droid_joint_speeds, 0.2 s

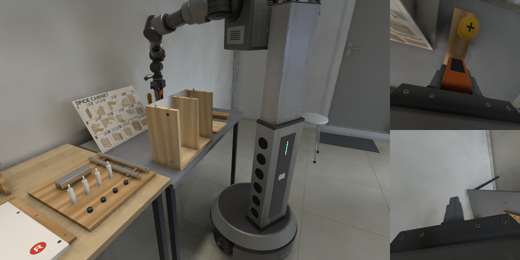R joints 102 68 -110 114 -27 -16 12, 621 -347 1230, 75 34 -57, -52 -24 -82, 0. L joints 80 30 -123 61 -52 9 -20, 589 373 908, 0 1 -100, 55 -84 -1, 42. Torso joints 922. Base. Camera -756 830 1279, 80 -44 -40, -49 -87 -3

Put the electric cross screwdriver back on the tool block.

[0.00, 0.00, 0.00, 0.00, 0.00, 0.00, 0.00, 1.00, -0.02, 0.02, 0.01, -0.02, 0.04, 0.03, -0.03, 0.37, 0.000, 0.000, 0.000, 0.00]
